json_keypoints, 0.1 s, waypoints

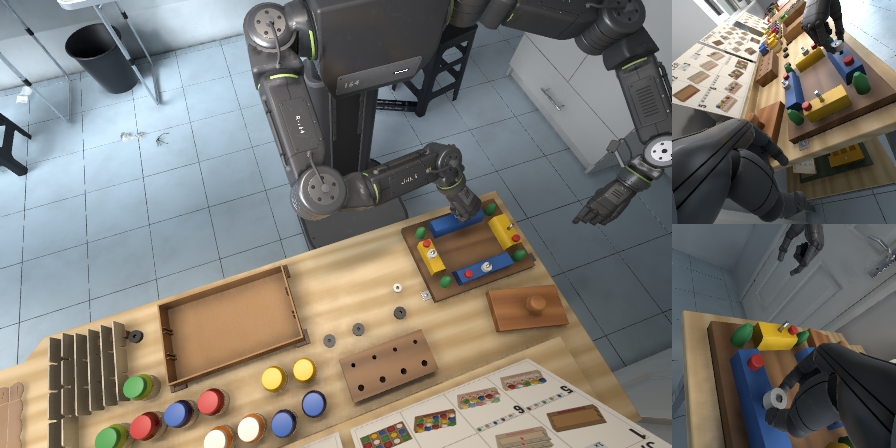R 397 142 37, 0 0 -100, 78 63 0, 8, tips 13 25 104, 13 54 105, 6 37 55, -9 35 49, -18 34 45. L 513 399 74, 1 0 -100, -38 93 -1, 19, tips 13 -17 104, 13 -62 105, 5 -36 62, -8 -34 56, -18 -33 50. Base. Camera 695 -289 845, -42 14 -90, 33 94 -1
{"right": {"points": [396.1, 142.3, 156.5, 385.8, 133.4, 36.5, 407.3, 150.7, 36.6], "thumb": [12.6, 25.2, 104.4], "index": [13.1, 53.7, 105.0], "middle": [5.7, 37.0, 55.1], "ring": [-8.8, 35.1, 49.4], "little": [-18.1, 34.1, 44.6]}, "left": {"points": [512.3, 399.3, 194.4, 505.8, 417.1, 74.3, 520.6, 380.8, 74.5], "thumb": [12.6, -17.4, 104.2], "index": [12.7, -62.0, 105.0], "middle": [5.5, -36.3, 62.4], "ring": [-8.5, -34.0, 55.6], "little": [-17.6, -33.0, 49.9]}, "base": [0.0, 0.0, 0.000]}

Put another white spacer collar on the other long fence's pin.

{"right": {"points": [396.1, 141.7, 149.8, 388.7, 135.4, 29.8, 404.4, 147.8, 29.8], "thumb": [13.2, 30.4, 103.3], "index": [13.5, 48.2, 103.5], "middle": [5.7, 37.6, 54.3], "ring": [-8.9, 35.2, 49.4], "little": [-18.2, 34.1, 44.1]}, "left": {"points": [512.3, 398.6, 194.4, 505.9, 416.7, 74.4, 520.5, 380.4, 74.5], "thumb": [12.7, -17.1, 104.2], "index": [12.6, -62.0, 105.0], "middle": [4.7, -36.3, 62.0], "ring": [-8.5, -34.0, 55.9], "little": [-17.3, -33.1, 50.0]}, "base": [-0.1, 0.2, 0.000]}
